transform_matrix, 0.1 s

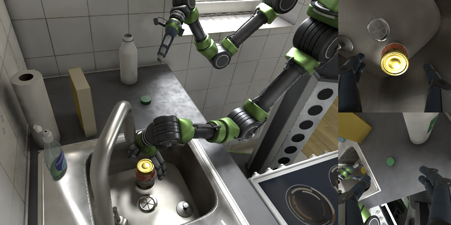R 600 78 1171, 32 32 -89, -3 -94 -35, 106, tips 0 -62 145, 12 61 147, -12 61 146. L 615 463 937, 0 0 -100, 86 -51 0, 126, tips 0 73 146, 12 -72 146, -12 -72 147. Camera 567 1010 1675, -2 -75 -66, -100 -4 8
right matrix: 0.946 -0.030 0.323 0.600 -0.139 -0.937 0.320 0.078 0.293 -0.347 -0.891 1.171; gripper: 0.106; thumb: 0.000 -0.062 0.145; index: 0.012 0.061 0.147; middle: -0.012 0.061 0.146
left matrix: 0.506 0.862 0.001 0.615 0.862 -0.506 -0.005 0.463 -0.004 0.003 -1.000 0.937; gripper: 0.126; thumb: 0.000 0.073 0.146; index: 0.012 -0.072 0.146; middle: -0.012 -0.072 0.147

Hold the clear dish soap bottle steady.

right gripper: 0.107; thumb: 0.000 -0.063 0.145; index: 0.012 0.062 0.147
left matrix: 0.520 0.853 0.040 0.622 0.853 -0.522 0.028 0.466 0.045 0.019 -0.999 0.976; thumb: 0.000 0.072 0.146; middle: -0.012 -0.072 0.146
